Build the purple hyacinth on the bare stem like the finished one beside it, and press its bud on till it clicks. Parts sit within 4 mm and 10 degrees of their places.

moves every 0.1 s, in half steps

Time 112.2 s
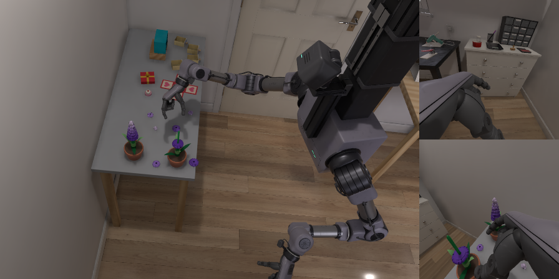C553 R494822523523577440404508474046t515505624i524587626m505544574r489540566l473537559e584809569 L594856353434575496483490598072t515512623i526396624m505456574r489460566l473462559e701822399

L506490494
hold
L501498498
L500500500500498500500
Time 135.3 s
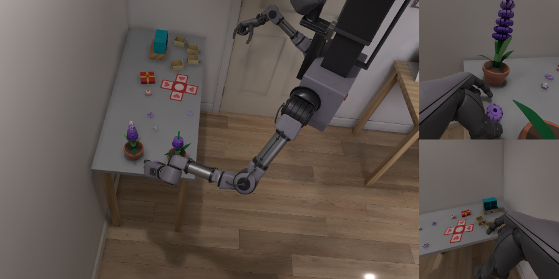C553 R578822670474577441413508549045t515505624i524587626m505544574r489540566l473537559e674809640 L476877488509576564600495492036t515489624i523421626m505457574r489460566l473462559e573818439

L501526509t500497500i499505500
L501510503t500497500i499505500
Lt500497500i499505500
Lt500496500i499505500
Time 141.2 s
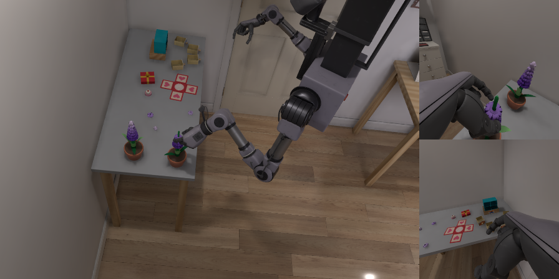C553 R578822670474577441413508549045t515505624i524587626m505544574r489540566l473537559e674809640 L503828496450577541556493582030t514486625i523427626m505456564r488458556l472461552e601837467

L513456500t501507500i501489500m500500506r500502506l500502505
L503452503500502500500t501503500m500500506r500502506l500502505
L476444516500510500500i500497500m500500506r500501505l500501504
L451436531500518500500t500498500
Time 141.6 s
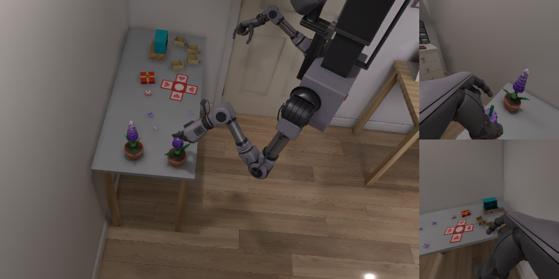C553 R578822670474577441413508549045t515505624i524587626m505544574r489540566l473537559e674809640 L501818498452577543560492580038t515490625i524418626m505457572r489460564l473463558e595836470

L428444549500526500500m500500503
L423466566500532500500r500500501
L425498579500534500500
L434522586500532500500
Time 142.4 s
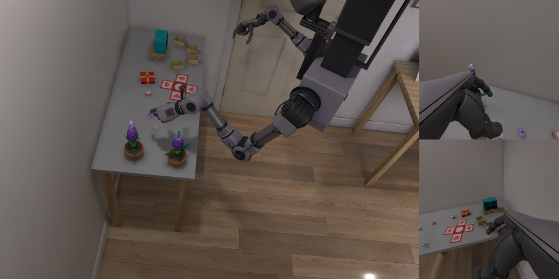C553 R578822670474577441413508549045t515505624i524587626m505544574r489540566l473537559e674809640 L476825530474577558587493548037t515489625i524418626m505456574r489460566l473463560e576830488

L462580576500524500500
L463582572501524503500
L467588567501524503500
L469592566499524502500
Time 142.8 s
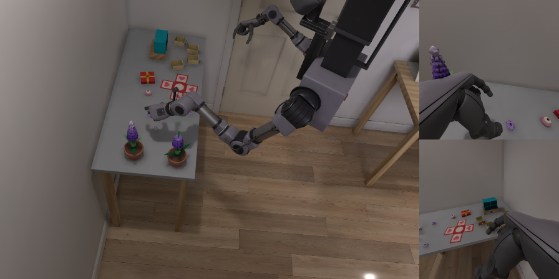C553 R578822670474577441413508549045t515505624i524587626m505544574r489540566l473537559e674809640 L469841544485577562595493532037t515489625i524418626m505456574r489460566l473463560e574829495

L470598564500522500500
L468594561502522501500
L470596556502522501500
L472594550499522502500
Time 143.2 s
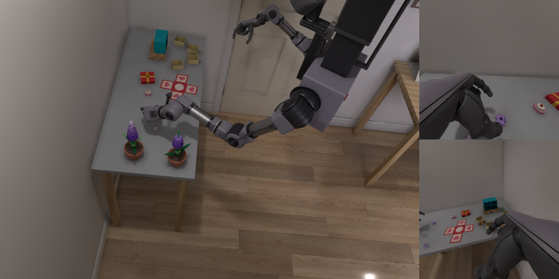C553 R578822670474577441413508549045t515505624i524587626m505544574r489540566l473537559e674809640 L463860557495576564598493516037t515489625i524418626m505456574r489460566l473463560e568824501

L480580538499516502500
L485558527500510500500
L494534513500506500500
hold
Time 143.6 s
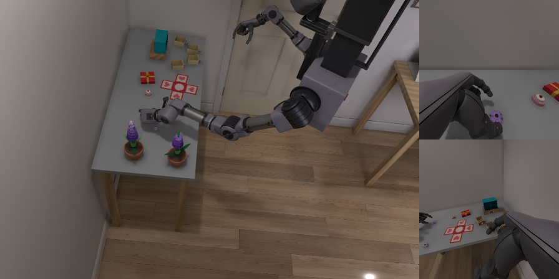C553 R577822670474577441413508549045t515505624i524587626m505544574r489540566l473537559e674809640 L460870562499576565599494508037t515489625i524418626m505456574r489460566l473463560e561817506

hold
hold
hold
hold
L502518507t500498500i500503500
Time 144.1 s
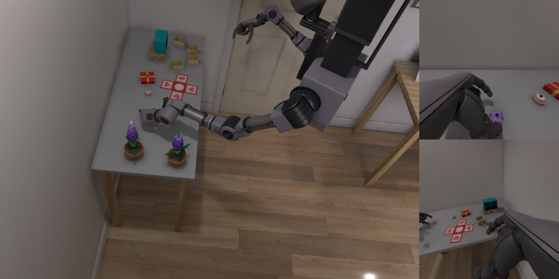C553 R578822670474577441413508549045t515505624i524587626m505544574r489540566l473537559e674809640 L460870562499577564599494508037t515489625i524418626m505456574r489460566l473463560e561817506

L502538513t500496500i500505500
L501546517i500505500
L500540515500498500500t500496500i500505500
L500526508t500497500i500506500
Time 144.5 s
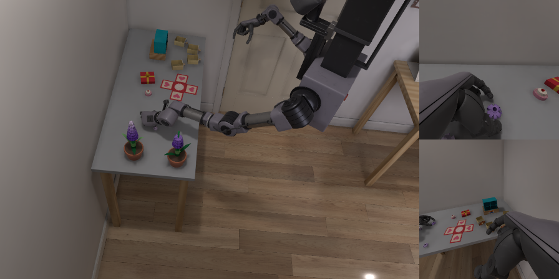C553 R578822670474577441413508549045t515505624i524587626m505544574r489540566l473537559e674809640 L460878564499576565599494509030t515485625i523424626m505456574r489460566l473463560e558813510

Lt500496500i500506500
Lt500496500i500506500
Lt500496500i500506500
Lt500495500i500506500
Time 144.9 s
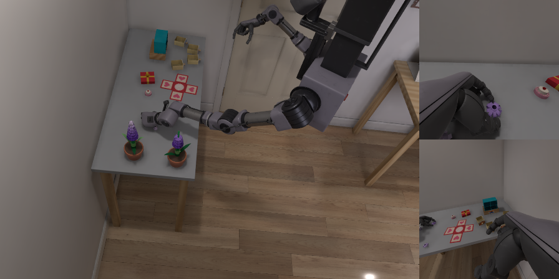C553 R578822670474577441413508549045t515505624i524587626m505544574r489540566l473537559e674809640 L460879565499577564599494509021t515480625i522432626m505456574r489460566l473463560e557812510

Lt499495500i499507500
Lt500497499i500504499
Lt501493498i500508497m500500498r500499499l500499498
L502498501t501488497i499511496m500500497r500500497l500500497
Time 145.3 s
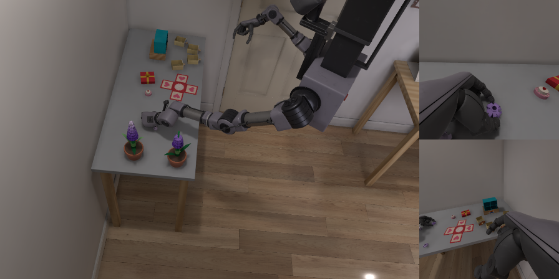C553 R578822670474577441413508549045t515505624i524587626m505544574r489540566l473537559e674809640 L460879565499577564599494509019t515479624i522434626m505456574r489460565l473462559e557812511

L501478498m500500497
L500456492t502487498i499511497m500500497r500500497l500500498
L504432474500494500500m500500497r500500497l500500498
L507416456500488500500t503488498m500500497r500500497l500500498
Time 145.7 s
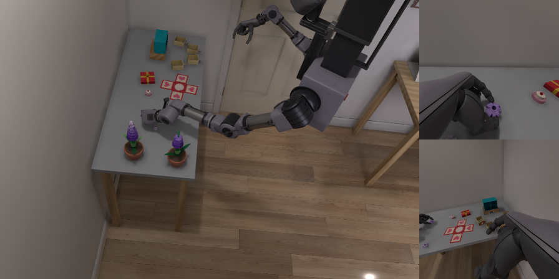C553 R577822670474577441413508549045t515505624i524587626m505544574r489540566l473537559e674809640 L461871563498577564599494511018t514478624i522435626m505456569r489460561l473462556e562817507

L514408442500482500500
L518410436501480498500i499512496m500500497r500499497l500500498
L523412434501478498500
L527414433500476500500m500500497r500499498l500499498
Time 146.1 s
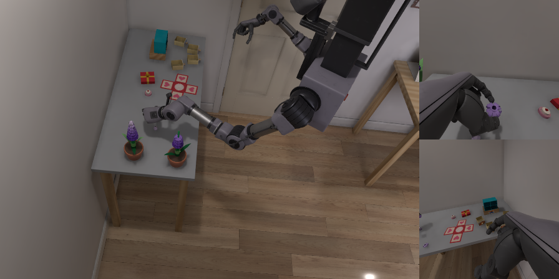C553 R578822670474577441413508549045t515505624i524587626m505544574r489540566l473537559e674809640 L464853550489577563597493525018t515478624i522435625m505456566r488459558l473463554e570826498

L531418432500476500500
L531420432501476498500m500499498r500499499l500499498
L536418430501474498500
L540422431501474498500
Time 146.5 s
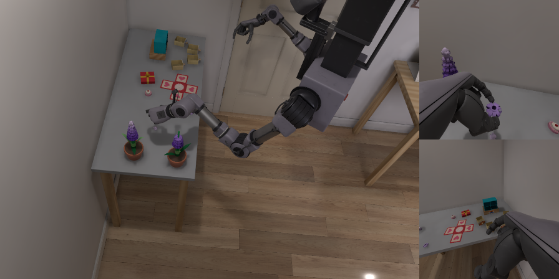C553 R578822670474577441413508549045t515505624i524587626m505544574r489540566l473537559e674809640 L470836536478577560591493542018t515478624i522435625m505455564r488458557l473461552e575830491

L545422428500472500500m500500499r500499499l500499499
L547428431500472500500
L553432431501472498500
L558436428501472498500
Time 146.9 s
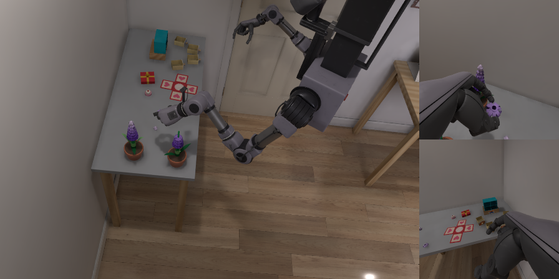C553 R578822670474577441413508549045t515505624i524587626m505544574r489540566l473537559e674809640 L480820521466576555580493559018t515478624i522435625m505455563r488457556l472460551e578832484

L562448427499470497500
L567458425499468497500
L571476426501468498500
L570490430501470498500
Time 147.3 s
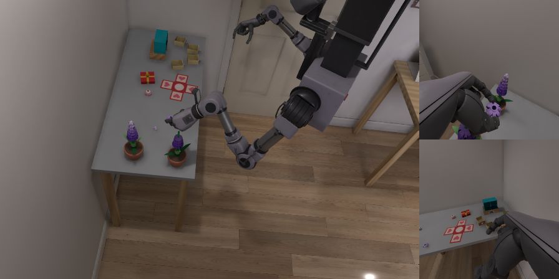C553 R577822670474577441413508549045t515505624i524587626m505544574r489540566l473537559e674809640 L494811505455576547565492575018t515478624i522435625m505455563r488457556l472460551e582833478

L555506444501476498500
L537514461498486499500
L517514480498494499500
hold
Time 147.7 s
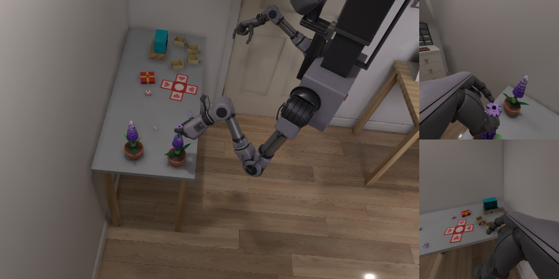C553 R578822670474577441413508549045t515505624i524587626m505544574r489540566l473537559e674809640 L502813496450577541556492582018t515478624i522435625m505455563r488457556l472460551e589835471

hold
hold
hold
hold
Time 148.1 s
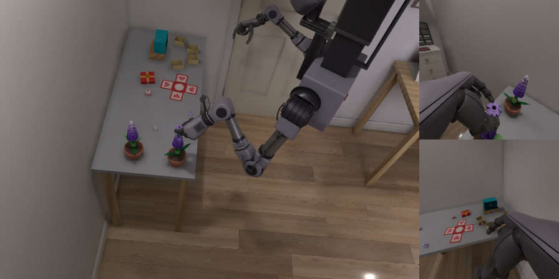C553 R578822670474577441413508549045t515505624i524587626m505544574r489540566l473537559e674809640 L502813496451577541556492583018t515478624i522435625m505455563r488457556l472460551e589835471

L500508500
L499514497
L501520498
L501522498
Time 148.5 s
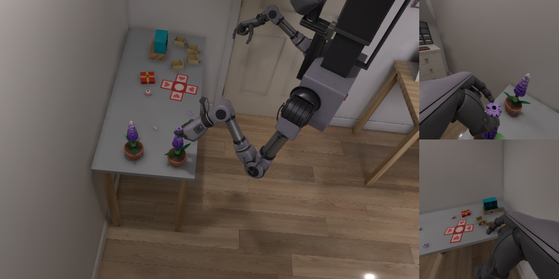C553 R578822670474577441413508549045t515505624i524587626m505544574r489540566l473537559e674809640 L502816496451577541556492583018t515478624i522435625m505455563r488457556l472460551e591835470

L500526500
L500530500
L500536500
L500538500
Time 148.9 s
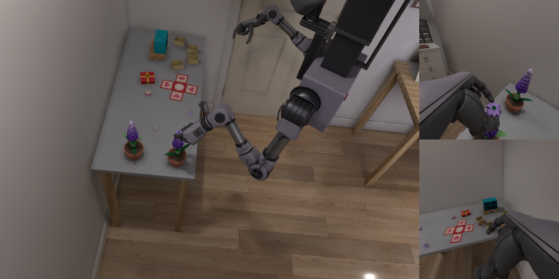C553 R578822670474577441413508549045t515505624i524587626m505544574r489540566l473537559e674809640 L502823496451577541556492583018t515478624i522435625m505455563r488457556l472460551e595836468

L500534500t504488498l500499500
L500524500
hold
L500502500
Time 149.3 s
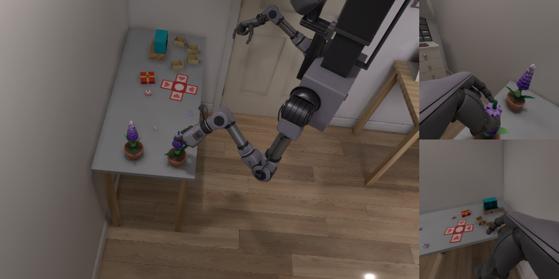C553 R578822670474577441413508549045t515505624i524587626m505544574r489540566l473537559e674809640 L502827496451577541556492583019t516478624i522435625m505455563r488457556l472460551e599837467

hold
Lt501488498
Lt500491499i499509498
Lt501497499i500503499
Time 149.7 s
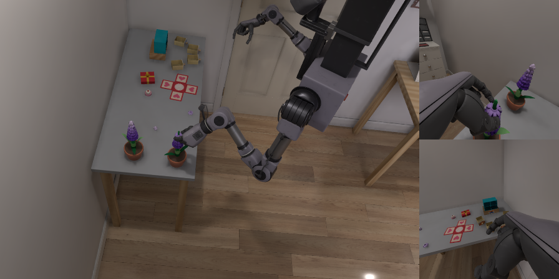C553 R578822670474577441413508549045t515505624i524587626m505544574r489540566l473537559e674809640 L502827496451577541556492583019t515479625i522435626m505455563r488457556l472460551e599837467

L500498500t501500500i500499500
Lt501501500
hold
Lt500501500i500499500
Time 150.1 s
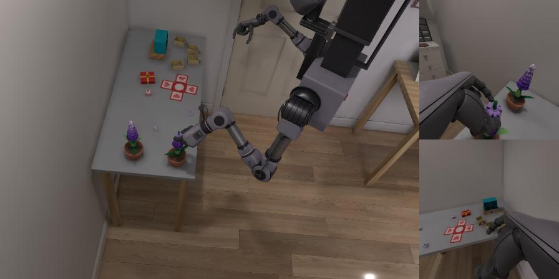C553 R578822670474577441413508549045t515505624i524587626m505544574r489540566l473537559e674809640 L502827496451577541556492583022t516480625i522433626m505455563r488457556l472460551e599837467

L503496499t500503500i500497500
L511482499t500506500i501491500m500501503r500501503l500501502
L519466500t499507500i501490500m500501507r500502506l501502505
L525446506t499504500m500502507r500503507l501503506
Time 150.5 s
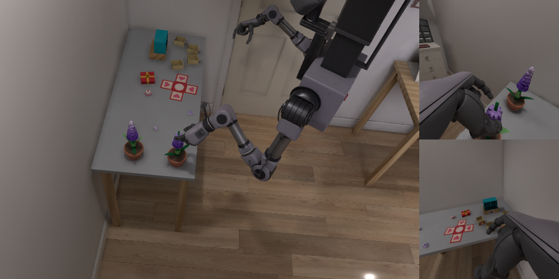C553 R578822670474577441413508549045t515505624i524587626m505544574r489540566l473537559e674809640 L505822495450577541556492583032t516487625i523423626m505457568r488459560l473461554e599837468

L526436512t499500500m500500506r500501506l500502505
L515438526500510500500m500500505r500500504l500500504
L503448539500524500500
L495466551500532500500
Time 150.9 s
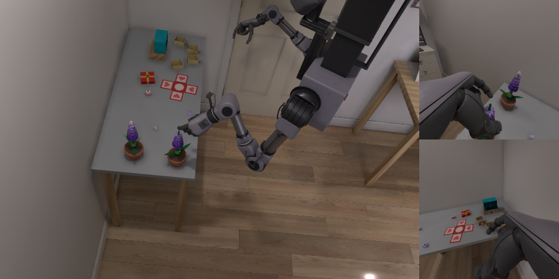C553 R578822670474577441413508549045t515505624i524587626m505544574r489540566l473537559e674809640 L507810502455577546564492576032t515486625i523422626m505457573r489460565l473462559e593837479

L492488560500536500500r500500501
L495512570500538500500
L498528575500540500500
L500542575500542500500
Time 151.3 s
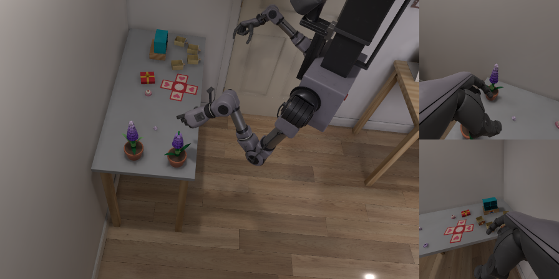C553 R578822670474577441413508549045t515505624i524587626m505544574r489540566l473537559e674809640 L507813516469577556582492556032t515486625i523422626m505457574r489460566l473462559e593836487

L502552576500542500500
L506562575502540501500
L508568576502540501500
L508576576502540501500
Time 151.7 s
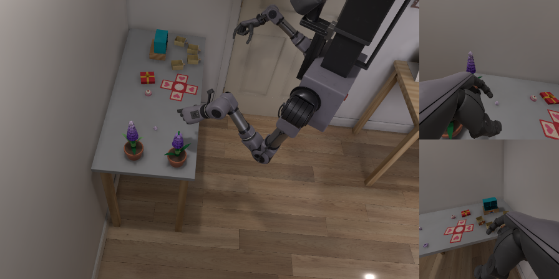C553 R578822670474577441413508549045t515505624i524587626m505544574r489540566l473537559e674809640 L509826532486577562595492530032t515486625i523422626m505457574r489460566l473462559e600837491

L508580576500540500500
L508584576500540500500
L508584576502540501500
L508588576502540501500
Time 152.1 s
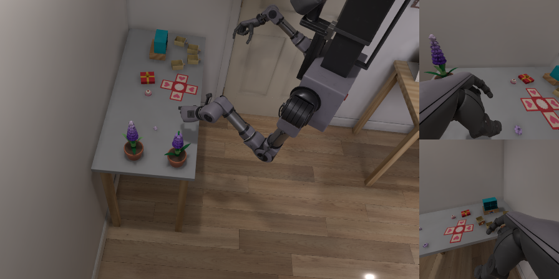C553 R578822670474577441413508549045t515505624i524587626m505544574r489540566l473537559e674809640 L511840546502577564600492506032t515486625i523422626m505457574r489460566l473462559e604837493

L506588575500540500500
L502584574500538500500
L498584573500540500500
L496578568502540501500
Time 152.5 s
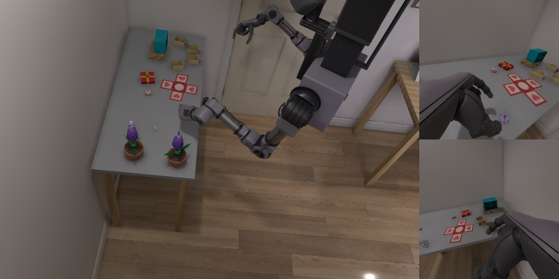C553 R578822670474577441413508549045t515505624i524587626m505544574r489540566l473537559e674809640 L512860564523577560596492474032t515486625i523422626m505457574r489460566l473462559e601836497

L491572562500538500500
L492554546500528500500
L494538532500518500500
L498520514500508500500
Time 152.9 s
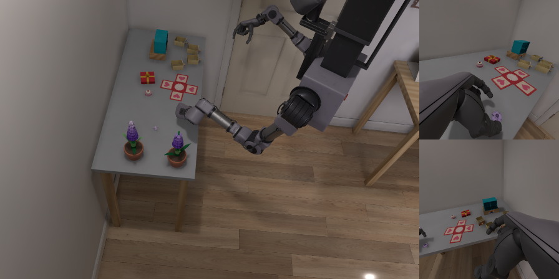C553 R577822670474577441413508549045t515505624i524587626m505544574r489540566l473537559e674809640 L511869572533576556590493457032t515486625i523422626m505457574r489460566l473462559e592834501

hold
hold
hold
L503520505t500496500i500504500
L507540511t500495500i500505500
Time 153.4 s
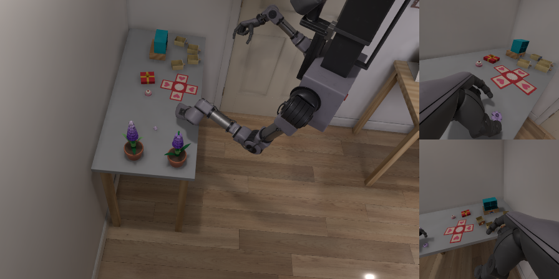C553 R577822670474577441413508549045t515505624i524587626m505544574r489540566l473537559e674809640 L511871573533576555590493456030t515485625i523423626m505457574r489460566l473462559e591834501

L510548514t500495500i500505500
L511542512t500495500i500505500
L506526506t500495500i500505500
Lt500495500i500505500
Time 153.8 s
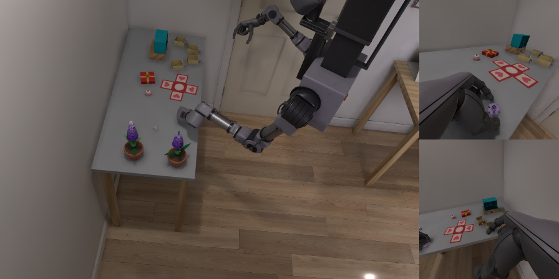C553 R578822670474577441413508549045t515505624i524587626m505544574r489540566l473537559e674809640 L513879575533576555590493456021t515478625i523430626m505457574r489460566l473462559e592833502

L500500500499500502500t500495500i500505500
L500500500t500495500i500505500
Lt500495500i500505500
Lt500496499i500504499
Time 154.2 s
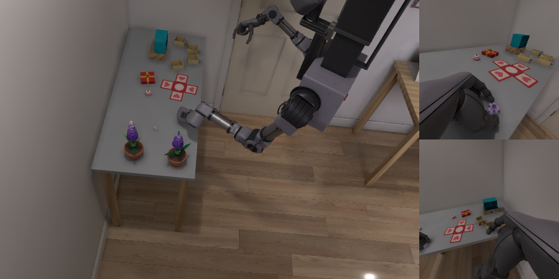C553 R578822670474577441413508549045t515505624i524587626m505544574r489540566l473537559e674809640 L513879575533577555590493456015t515475625i522434626m505457574r489460566l473462559e593833503

Lt500492498i499508498m500500498r500500498l500500499
L498498499t501488496i499512496m500500497r500500497l500500497
L499484497m500500497r500500497
L495464494500498500500t502487497i499513496m500500497r500500497l500500498
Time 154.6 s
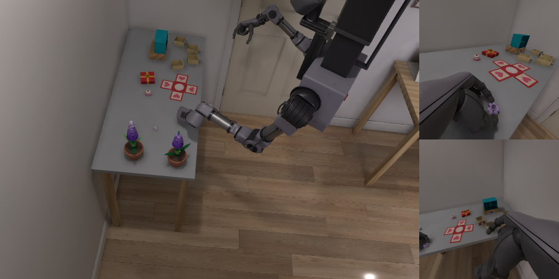C553 R578822670474577441413508549045t515505624i524587626m505544574r489540566l473537559e674809640 L513878575533577555590493456013t514473624i522435626m505457571r489460563l473462557e593833502

L494446479500490500500m500500497r500500497l500500498
L490438464501480498500m500500497r500500497l500500498
L487428448501470498500
L485422439500462500500m500500497r500499497l500499498
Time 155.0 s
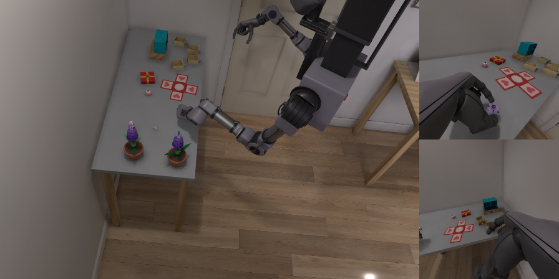C553 R578822670474577441413508549045t515505624i524587626m505544574r489540566l473537559e674809640 L511868570528577558594493465012t514473624i522435626m505457568r489460560l473462555e596835500

L487418435500460500500
L487416433500460500500m500500497r500499498l500499498
L487414433500460500500
L488414431501460498500t503488497m500499498r500499498l500499498
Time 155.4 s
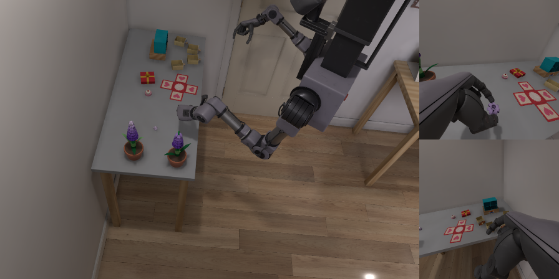C553 R578822670474577441413508549045t515505624i524587626m505544574r489540566l473537559e674809640 L507848554507577564600493497012t514473624i522435626m505457564r488458557l472461552e602836496

L488414429501460498500
L490416426498460499500
L492416424498458499500
L492420424500460500500
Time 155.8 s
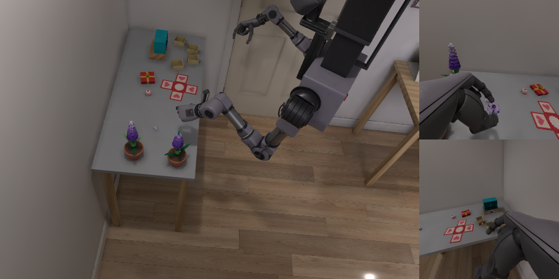C553 R578822670474577441413508549045t515505624i524587626m505544574r489540566l473537559e674809640 L505831539489577563596492526013t514473624i522435626m505456563r488458556l472460551e601837495

L492426424500460500500
L493432422499460497500
L495438421501460498500
L496446419500460500500
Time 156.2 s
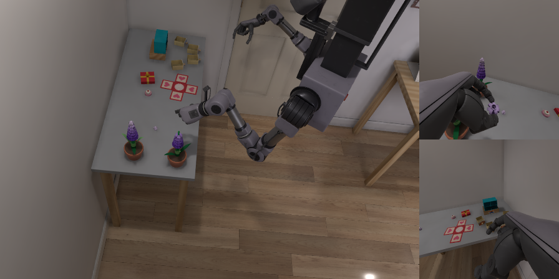C553 R578822670474577441413508549045t515505624i524587626m505544574r489540566l473537559e674809640 L503817523472576558585491552013t514473624i522435626m505456563r488458556l472460551e594836491

L498458418498460499500
L498472418499458497500
L498490418501460498500
L499504422500462500500
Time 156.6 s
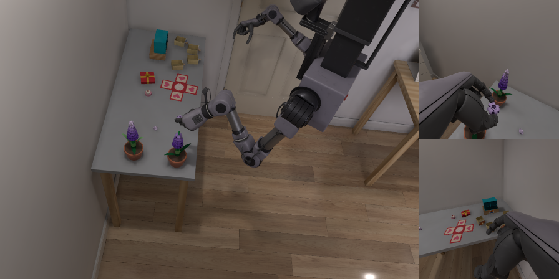C553 R577822670474577441413508549045t515505624i524587626m505544574r489540566l473537559e674809640 L502810506457576548567491574013t514473624i522435626m505456563r488458556l472460551e588835482

L502516438498470499500
L500520458498480499500t504487497m500499500r500499500
L500514481498490499500
L498506493
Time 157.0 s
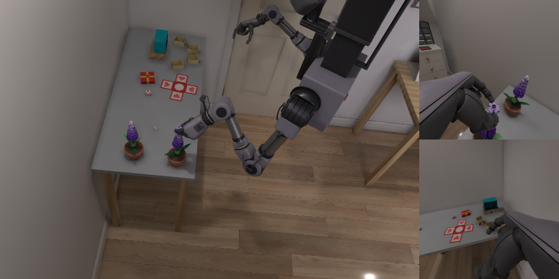C553 R578822670474577441413508549045t515505624i524587626m505544574r489540566l473537559e674809640 L502813496450577540554491583014t515473624i522435626m505455563r488457555l472460551e589835472

hold
L500500500
hold
L502506501
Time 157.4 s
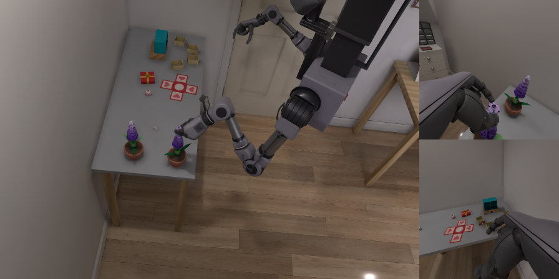C553 R578822670474577441413508549045t515505624i524587626m505544574r489540566l473537559e674809640 L502814496450577540554492584014t515473624i522435626m505455563r488457556l472460551e589835472

L504514501
L504520501
L502524501
L500528500
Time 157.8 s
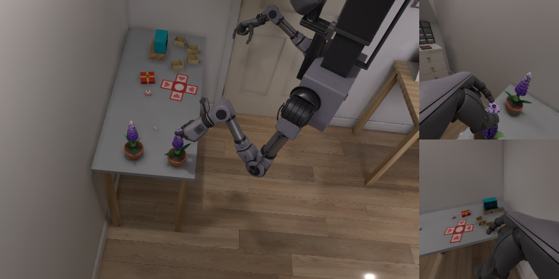C553 R578822670474577441413508549045t515505624i524587626m505544574r489540566l473537559e674809640 L503818496450577540554492584014t515473624i522435626m505455563r488457556l472460551e593836472

L500530500
L500526500
L500520500
L500510500
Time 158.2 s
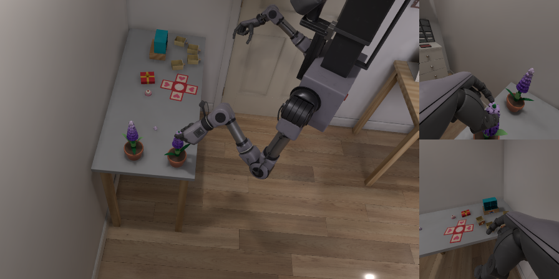C553 R578822670474577441413508549045t515505624i524587626m505544574r489540566l473537559e674809640 L503823496450577540554492584014t515473624i522435626m505455563r488457556l472460551e596837470

L500504500
hold
hold
L500498500t501494499i500506499
Lt501500500i500501500
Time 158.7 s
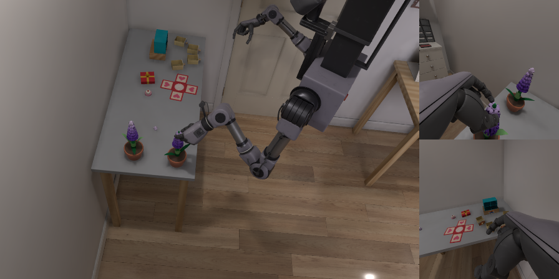C553 R578822670474577441413508549045t515505624i524587626m505544574r489540566l473537559e674809640 L503823496450577540554492584014t515474624i522434626m505455563r488457556l472460551e597837470

Lt500501500i500499500
hold
L500498500t500501500i500499500
L500494500
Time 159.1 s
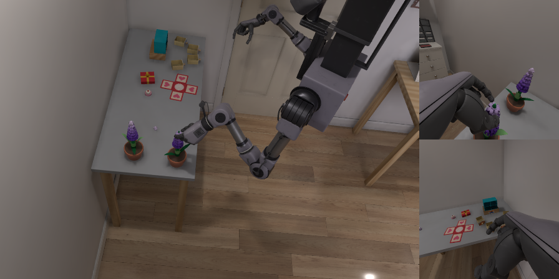C553 R578822670474577441413508549045t515505624i524587626m505544574r489540566l473537559e674809640 L503822496450577540554492584017t515476625i522433626m505455563r488457556l472460551e597837470

L502478501t500505500i500495500m500500501
L503464503t500507500i501492500m500501505r500502504l500501504
L499456510t500507500i501492500m500502507r500501505
L493458523502502501500m500501507r500501505l500501505
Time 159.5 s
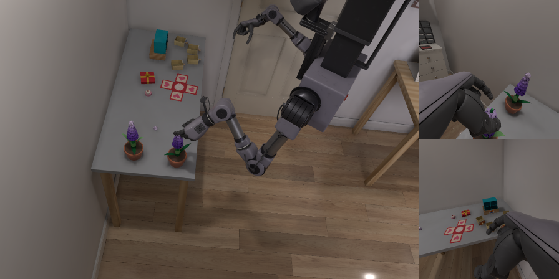C553 R578822670474577441413508549045t515505624i524587626m505544574r489540566l473537559e674809640 L503815497450577540554492584027t515482625i523424626m505457569r488458560l473461555e592836474

L482466551502508501500m500500506r500501505l500501504
L470476577502514501500r500501505l500501504
L458494596502516501500r500501504
L452514600502516501500m500500501
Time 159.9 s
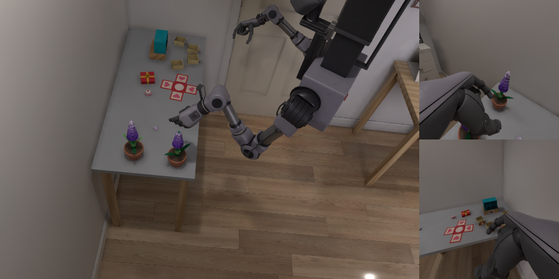C553 R577822670474577441413508549045t515505624i524587626m505544574r489540566l473537559e674809640 L496812514454576546562490578029t515484625i523423626m505456573r489459565l473462559e587834494

L453542592501514503500
L454562582503512503500
L456582568504508501500
L458594554504504501500
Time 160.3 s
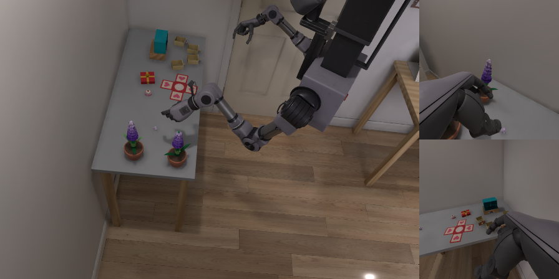C553 R578822670474577441413508549045t515505624i524587626m505544574r489540566l473537559e674809640 L487825530457575550567490573029t515484625i523423626m505456574r489460566l473462559e589832504

L462606543
L467610534
L468612523501500503500
L469614518503498503500
